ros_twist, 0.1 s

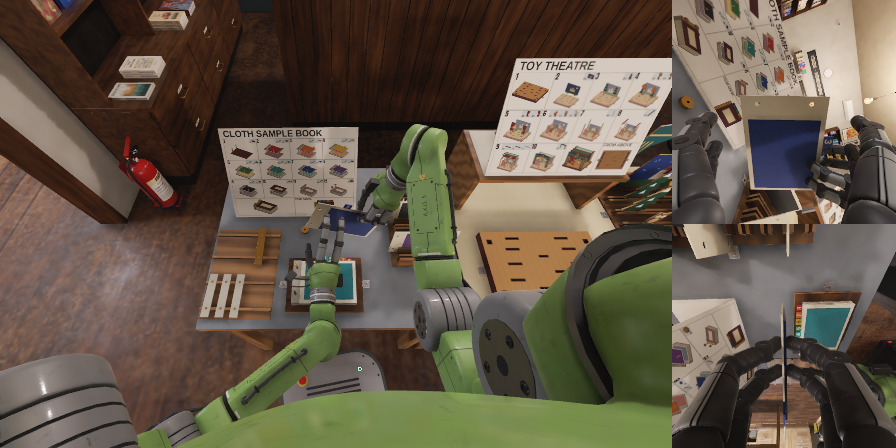R 468 -160 1020, 5 34 -94, -99 17 0, 0, tips 19 -7 147, 18 8 147, -18 8 146, -18 -7 146. L 439 -39 1001, 99 -16 0, -6 -34 94, 126, tips 18 81 143, 18 -81 143, -18 -81 143, -18 81 143. Base. Head -10 60. Camera 98 -12 1647, 49 -9 -87, -17 -98 0

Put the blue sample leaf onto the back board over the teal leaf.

right_twist: {linear: {x: 0.000, y: 0.000, z: 0.000}, angular: {x: 0.00, y: 0.00, z: 0.00}}
right_gripper: {position: 0.000}
right_thumb: {thumb_x: 0.000, thumb_y: 0.000, thumb_z: 0.000}
right_index: {index_x: 0.000, index_y: 0.000, index_z: 0.000}
right_middle: {middle_x: 0.000, middle_y: 0.000, middle_z: 0.000}
right_ring: {ring_x: 0.000, ring_y: 0.000, ring_z: 0.000}
left_twist: {linear: {x: 0.026, y: -0.004, z: 0.002}, angular: {x: 0.00, y: 0.00, z: 0.00}}
left_gripper: {position: 0.126}
left_thumb: {thumb_x: 0.000, thumb_y: 0.000, thumb_z: 0.000}
left_index: {index_x: 0.000, index_y: 0.000, index_z: 0.000}
left_middle: {middle_x: 0.000, middle_y: 0.000, middle_z: 0.000}
left_ring: {ring_x: 0.000, ring_y: 0.000, ring_z: 0.000}
cmd_vel: {linear: {x: 0.000, y: 0.000}, angular: {z: 0.00}}
head: {pan: 0.00, tilt: 0.00}
